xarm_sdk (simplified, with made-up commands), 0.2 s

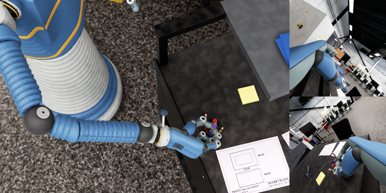R 931 -364 1083, 49 76 -43, 81 -58 -11, 0, tips 30 57 177, 33 91 179, 11 73 100, -19 70 89. L 566 -8 1435, 87 -48 -9, -48 -82 -31, 154, tips 26 17 196, 37 -167 199, 7 -168 200, -22 -169 194. Camera 941 -1048 2986, -16 36 -92, 96 29 -5
right.set_servo_cartesian([931.0, -364.3, 1082.9, -165.2, -63.4, 40.9])
right.set_gripper_position(0)
right.move_thumb(30.1, 56.5, 176.6)
right.move_index(32.8, 90.6, 178.9)
right.move_middle(10.9, 72.6, 100.2)
right.move_ring(-19.3, 69.6, 89.0)
left.set_servo_cartesian([565.8, -8.3, 1434.5, -106.2, -71.4, -103.1])
left.set_gripper_position(850)
left.move_thumb(26.4, 17.3, 196.4)
left.move_index(37.1, -167.0, 198.5)
left.move_middle(7.0, -167.6, 199.6)
left.move_ring(-22.1, -168.6, 193.7)

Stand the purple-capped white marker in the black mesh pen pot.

right.set_servo_cartesian([930.0, -363.6, 1084.4, -165.3, -63.4, 41.0])
right.move_thumb(30.2, 63.6, 173.5)
right.move_index(33.8, 84.6, 175.9)
right.move_middle(10.9, 72.7, 100.3)
right.move_ring(-19.3, 69.6, 88.9)
left.set_servo_cartesian([565.8, -8.3, 1434.5, -106.1, -71.5, -103.3])
